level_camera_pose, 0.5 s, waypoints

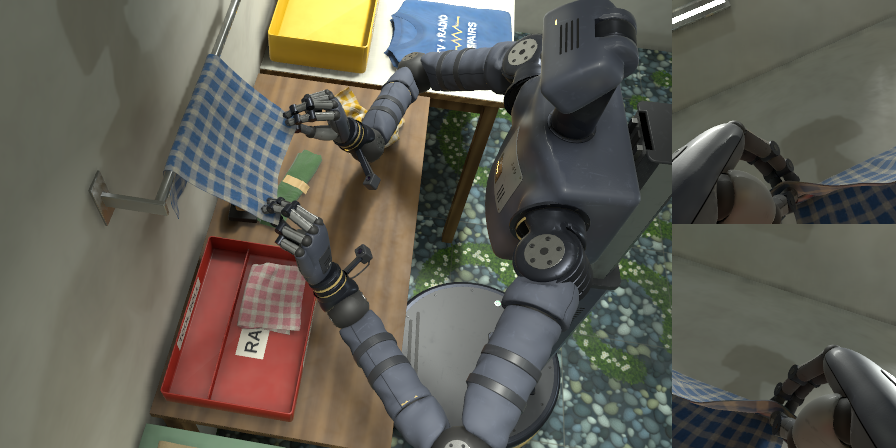R -54 880 787, -93 -24 -28, 26 -97 -3, 0, tips 16 43 122, 23 56 124, 7 56 124, -10 43 56, -22 41 51. L -78 869 587, -85 -24 47, -26 97 3, 0, tips 16 -43 122, 23 -56 124, 6 -55 123, -10 -43 56, -22 -42 51. Base. Camera 2099, 3 84 54, 100 -3 0
R487720447407476472526403497000t500500500i500500500m500500500r500500500l500500500 L481717397415476547474597503000t500500500i500500500m500500500r500500500l500500500 B500500500

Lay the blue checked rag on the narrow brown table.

Rt500503499i500498499m500499499l501500500 L481717397415476547474597502000t500498499i500502499 B372500500
